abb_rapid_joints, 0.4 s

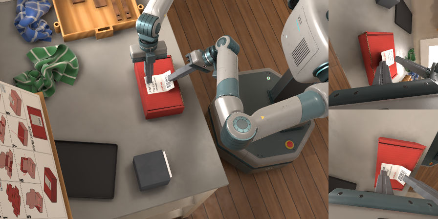R joints 100 17 -100 73 -66 71 -40, 706 7 102, -2 34 -94, -100 -3 1, 0. L joints 94 17 -97 124 -133 97 18, 614 12 98, 71 2 -71, 71 2 71, 0. Torso joints 583. Base. Camera 963 721 1616, -18 -35 -92, -97 20 11
T_ROB_R: MoveAbsJ [100.2,17.2,-100.4,72.9,-65.8,70.5,-39.8], vmax, fine, tool0;
T_ROB_R: g_MoveTo 0.0;
T_ROB_L: MoveAbsJ [94.4,17.5,-97.3,124.0,-132.9,97.1,17.9], vmax, fine, tool0;
T_ROB_L: g_MoveTo 0.2;
Set_torso [582.9];
Set_base [0.0,0.0,0.0];

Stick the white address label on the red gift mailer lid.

T_ROB_R: MoveAbsJ [98.6,15.7,-100.8,72.5,-67.1,68.6,-39.0], vmax, fine, tool0;
T_ROB_L: MoveAbsJ [94.3,17.5,-97.4,124.0,-132.8,97.0,17.8], vmax, fine, tool0;
T_ROB_L: g_MoveTo 0.0;
Set_base [0.0,-0.1,0.0];
